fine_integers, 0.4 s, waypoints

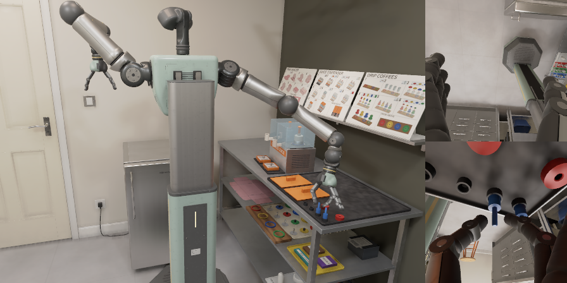R -325 -575 70, -17 33 -93, -87 -49 -1, 22, tips 0 -21 145, 23 98 133, 0 19 147, -23 101 131. L 390 399 565, 0 0 -100, 0 -100 0, 126, tips 0 76 145, 23 -74 147, 0 -74 147, -23 -74 147. Base. Camera -1394 298 728, 92 -29 -27, -30 -96 1
-32514,-57521,6958,-25043,14564,4792,2162,0,-2078,14508,2303,9789,13328,0,1854,14667,-2303,10056,13104,39017,39916,56474,31412,-1,-16,12610,0,7573,14486,2303,-7408,14654,0,-7408,14653,-2303,-7408,14653,0,0,0

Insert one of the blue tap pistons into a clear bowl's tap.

-32599,-57451,6708,-25054,14567,4797,1749,0,-1678,14508,2303,10258,12870,0,1454,14667,-2303,10286,12881,39042,39909,56465,31405,0,-34,12610,0,7574,14486,2303,-7410,14652,0,-7410,14652,-2303,-7410,14652,0,-1,0
